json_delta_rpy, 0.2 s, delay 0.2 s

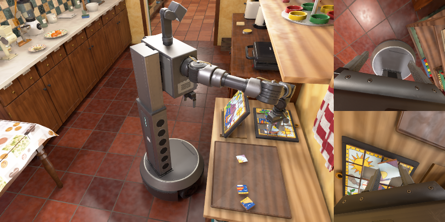R 424 -570 789, -1 0 -100, -97 23 1, 49. L 294 116 643, 0 0 -100, 0 -100 0, 110. Base. Camera -652 -1136 1826, 39 68 -63, 83 -55 -7

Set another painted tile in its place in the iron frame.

{"right": {"position": {"x": 46.9, "y": 23.6, "z": -1.0}, "rotation": {"roll": 0.0, "pitch": -0.3, "yaw": -7.1}, "grip": 0.36}}
